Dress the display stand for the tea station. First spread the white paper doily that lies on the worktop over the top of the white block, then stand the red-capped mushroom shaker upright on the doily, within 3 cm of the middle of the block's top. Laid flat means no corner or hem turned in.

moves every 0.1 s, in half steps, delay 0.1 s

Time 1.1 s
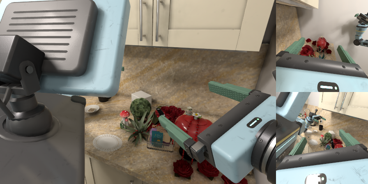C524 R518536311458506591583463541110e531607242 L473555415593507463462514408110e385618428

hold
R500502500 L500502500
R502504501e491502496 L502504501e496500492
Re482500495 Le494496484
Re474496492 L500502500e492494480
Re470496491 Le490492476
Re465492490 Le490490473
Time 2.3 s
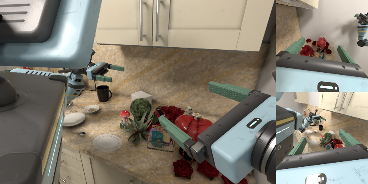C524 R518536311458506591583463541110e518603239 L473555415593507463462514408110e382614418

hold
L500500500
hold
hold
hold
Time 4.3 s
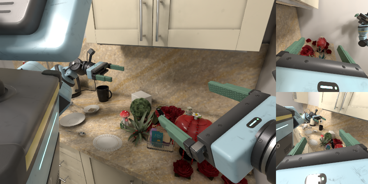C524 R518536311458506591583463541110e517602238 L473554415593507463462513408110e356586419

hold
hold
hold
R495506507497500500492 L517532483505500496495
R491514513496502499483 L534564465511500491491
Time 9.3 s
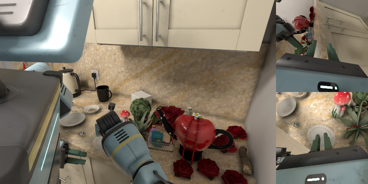C524 R460619396483570569597500525014e507588290 L437636371597524501476597500036e363576429

hold
hold
R505532511508502503500
R508562520517504504500
R509574521519504504500
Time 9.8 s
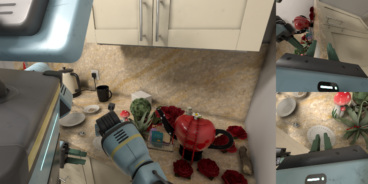C524 R460621397483569570597500524014e506590290 L437636371597524500476597499036e363576429

R506568519515504503500
R504558512509502501500
R501544508
R500526503
hold
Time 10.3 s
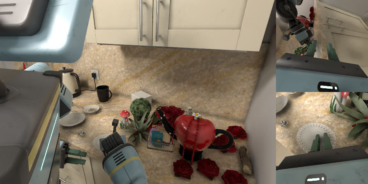C524 R461638401483560578598500522014e501603287 L437636371597524500476597500036e363576429

hold
R511508481497494500500 L499500502
R522508462497486500500e541478470
R529508452497482500500e550466464
R528506449498480499500
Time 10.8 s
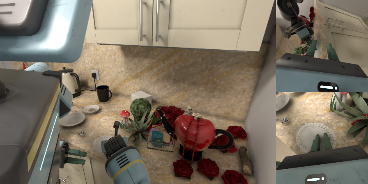C524 R464638396477559577596500528014e507599281 L437636371597524501476597499036e363576429

R528506449497480498500
R527506451496480499500
R528506449496480499500
R527506451498480499500
R522506459498484499500e526470474
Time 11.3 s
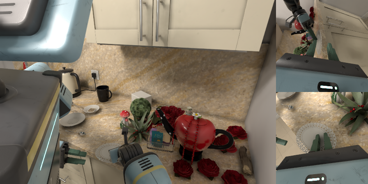C524 R470638385465559572590500544014e516591273 L437636371597524500476597499036e363576429

R517506468497488500500e518478481
R511506478496492499500
R508506486497494498500
hold
hold
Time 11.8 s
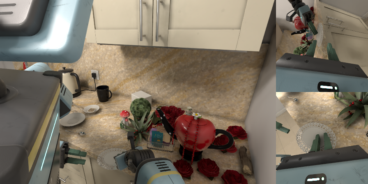C524 R474638378458559569585500552014e520587268 L437636371597524501476597500036e363576429

hold
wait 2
L532510500
L560520498
L562516499
L546506501
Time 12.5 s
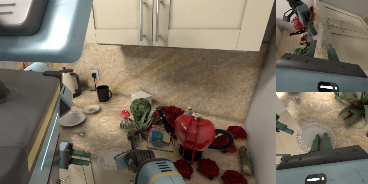C524 R474638378458559568585499553014e520587268 L446639371597524501476597500036e362582426

L529502501
L514500500
L504500501
hold
L500500500500500500464
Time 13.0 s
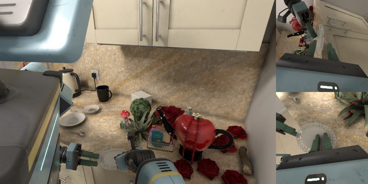C524 R474638378458559568585499553014e520587268 L451639371597524500476597500036e362584425

hold
hold
hold
hold
hold
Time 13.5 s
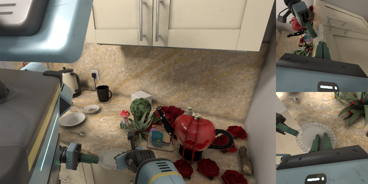C524 R474638378458559568585499553014e520587268 L451639371597524500476597500002e362584425

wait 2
R501482498 L489482502500512490500
R505460493 L480462501498524479500
R525452481 L496448492496526475500
R551462462497498500500 L518440478494522471500
R567466454497490498500 L539432469494518467500
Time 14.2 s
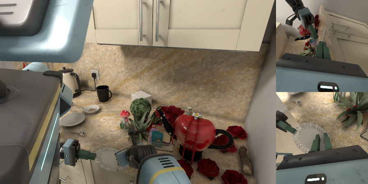C524 R477632375458560568585500553014e523583265 L449632371598512487488599500002e368577432

R574472454493482495500 L552428468494514467500
R582476457490476493500 L555422478493508465500
R581480461489472492500 L553422491494502464500
R574482464490472493500 L549424510495496465500
R561484469492476494500 L541426532495492465500
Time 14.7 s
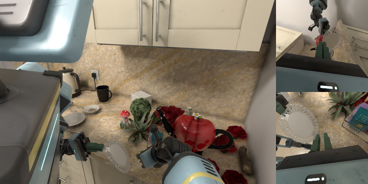C524 R499624363450568554573500569014e526578256 L463610364594476477523597494002e369586429

R534490483496486495500 L532432552497486466500
L525434569500480468500
R500502500498500499500 L519436581500474473500e516480519
L519440591499470477500e521472522
L521442598498468482500
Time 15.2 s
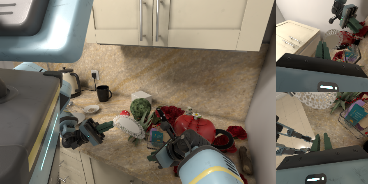C524 R506622359447570547567500575014e526577256 L470593379587451491549587498002e372585432

L525446600499466487500
L532450601497462493500
L537452597496460499500
L543454596495462504500
L550458592494464508500e522484513
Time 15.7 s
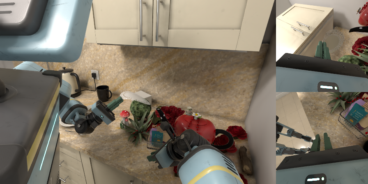C524 R506622359447571547567500575014e526577257 L478578406580443519555582515002e379575437

L556460591494466513500e525490510
L561462587492470514500
L563464584492476514500
L565468582492482514500
L568470580492492514500
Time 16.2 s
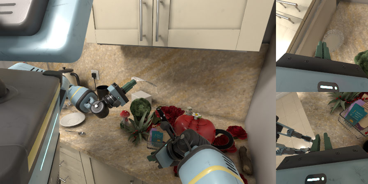C524 R506622359447571547567500575014e526577256 L494566430576452544542588524002e385574440

L570472578494502513500
L568476577492508511500
L563482574493514510500
L554492572493520510500
L546504574492522511500
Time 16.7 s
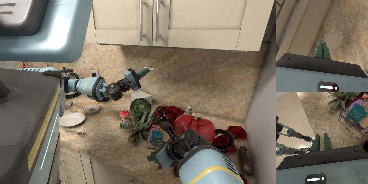C524 R506622359447571547567500575014e526577256 L514558452582463543533593517002e392575442

L531516571491522516500
L516532568492520519500
L496548565491518523500e485502497
L481562565492514526500
L462572561492510529500
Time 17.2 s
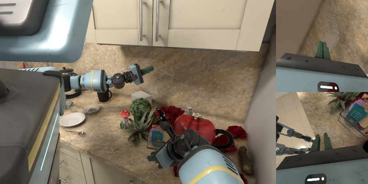C524 R506622359447571547567500574014e527577256 L518566471594481529519598504002e390576441

L445574561493508531500
L431574557493506534500
L424562549493504531500
L426544539494504525500
L436524528496504519500
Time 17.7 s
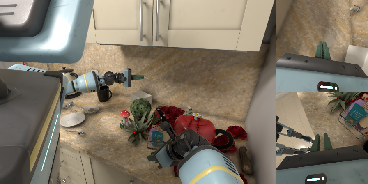C524 R506622359447571547567500575014e527577256 L501584486597510523491600497002e380584435

L452512520497502515500
L473508510497502508500
L489504505
hold
hold
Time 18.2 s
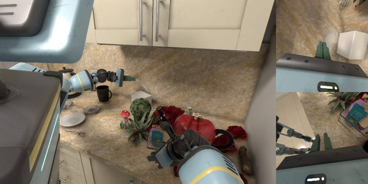C524 R506622359447571547567500575014e527577256 L492587490596519521482598496002e377585434

hold
hold
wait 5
L503534500
L503568500500500503500
L492582497
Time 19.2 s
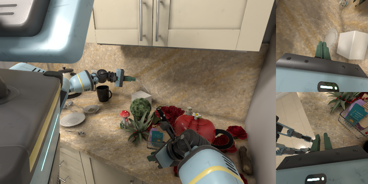C524 R506622359447571547567500575014e527577256 L492589490596518521482598496002e377586434

L481580496
L475576494
L477570494
L487562498
L493550500
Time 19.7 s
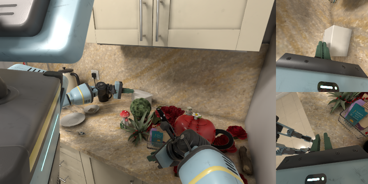C524 R506622359447571547567500575014e527577256 L488610489596519521481598496002e378601426

L497532500
L498514499500500500527
L500504500
hold
hold
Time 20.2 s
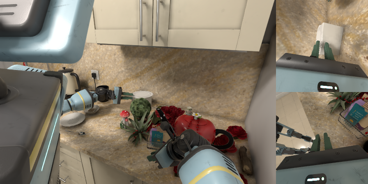C524 R506622359447571547567500575014e527577256 L487618489596519521482598496024e379606423

hold
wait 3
L497500500
hold
hold
hold
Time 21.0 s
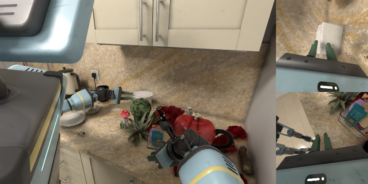C524 R506622359447571547567500575014e527577256 L487618489596519521481598496029e379606423

L466498493494498501507
L433494487486496502513e435474481
L436480487478494504500e434454493
L460464491472492505504
L477462494467490506500
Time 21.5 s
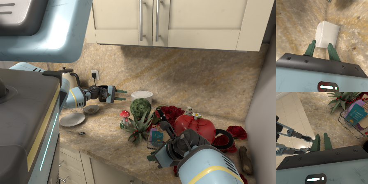C524 R506622359447571547567500575014e526577256 L475615487595524522479596483046e369601421

L485462494467490506505
L485464487467492506500
L485470480467492506504
L488476472467492506500
L490484466467490506503e480474493
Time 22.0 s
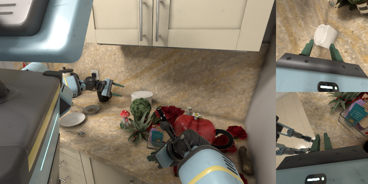C524 R506622359447571547567500575014e526577257 L470606483591537520476584452055e360582425

L492492455467490506500e482486490
L492498448467490506503e480492486
L491502443467490506500e479506481
L492506438467492506503e485518480
L494504435467492506500e484526477
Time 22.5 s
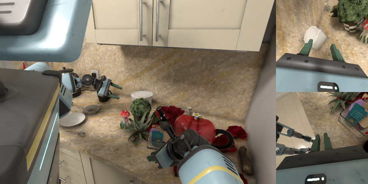C524 R506622359447571547567500575014e526577257 L468605469586548515477564426064e355578422

L494506435467490506503e491530479
L496504436467490506500e495536479
L494508435467492506504e494526481
L494506435467492506500
L494502435467490506503
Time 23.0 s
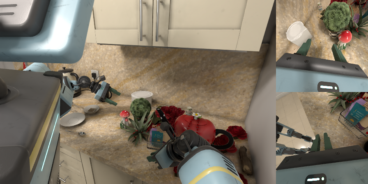C524 R506622359447571547567500575014e527577257 L466606451583556506482536409071e352586416

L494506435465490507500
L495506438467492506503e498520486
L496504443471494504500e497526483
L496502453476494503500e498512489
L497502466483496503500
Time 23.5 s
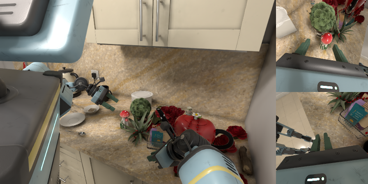C524 R506622359447571547567500575014e526577257 L464607434579561494489505401077e349588412

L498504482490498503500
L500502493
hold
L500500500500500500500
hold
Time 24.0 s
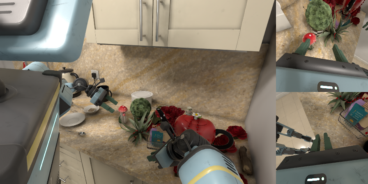C524 R506622359447571547567500575014e526577257 L464608431578562492490500400077e349588411

hold
L490498528
L483496556
L481494562
L484494555
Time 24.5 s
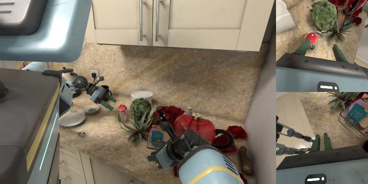C524 R506622359447571547567500575014e526577257 L462607439578562492490500400077e350588412

L489498536
L496498519
L499498509
hold
hold
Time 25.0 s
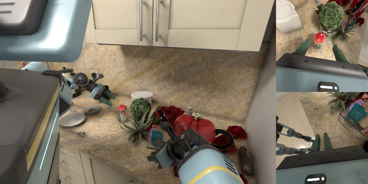C524 R506622359447571547567500575014e526577257 L460606446578562492490500400077e351589413

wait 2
L523520506500500500497
L542538513
L547540509
L542536503
L538532498e522490525
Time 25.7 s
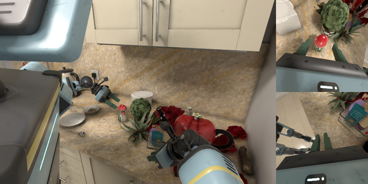C524 R506622360447571547567500575014e526577257 L468614447578562492490500401074e357588419

L532526496
L521518498
L510506500
L503502500
hold
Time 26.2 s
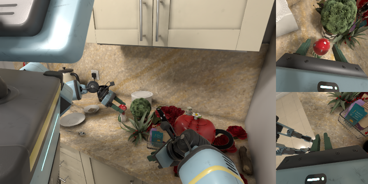C524 R506622359447571547567500574014e527577256 L474619447578562492490500400074e360587422

hold
L500500500500500500472
hold
hold
hold
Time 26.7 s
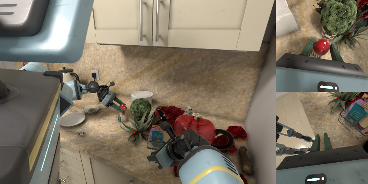C524 R506622359447571547567500575014e526577256 L474619447578562492490500400054e360587422

hold
hold
L500500500500500500491
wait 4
L500462500
L500424500
L501404498
L503400500
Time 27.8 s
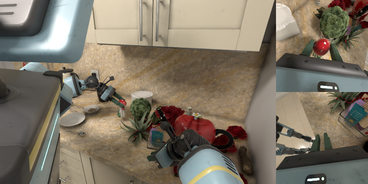C524 R506622359447571547567500575014e526577256 L474605447578562493490500400053e360585424

L509404511498498499500
L516416526498496499500e527466531
L534450553500490500500
L549484576500486500500
L556502588501484498500
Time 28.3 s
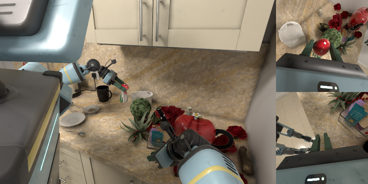C524 R506622359447571547567500575014e526577256 L480588455578562496495500400053e366578430

L556506591501482498500
L554504590501482498500
L554504590503482500500
L554506590502484501500
L553506588500484500500
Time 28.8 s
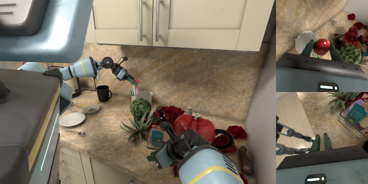C524 R506622359447571547567500574014e526577256 L497589482578562509512500401053e386563442

L547504582501484498500
L541504570503486500500
L523502541
L507502515502496501500
hold
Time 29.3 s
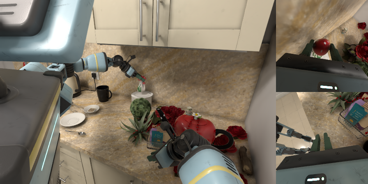C524 R506622359447571547567500575014e526577256 L505590496577562517521500402053e399553444

hold
hold
hold
L500502500
hold
hold
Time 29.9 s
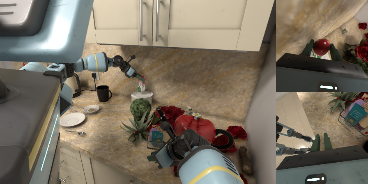C524 R506622359447571547567500575014e526577256 L505590496577562517521500402053e399553444

hold
L498516499
L498528499
L499528502
L500520500
L500512500
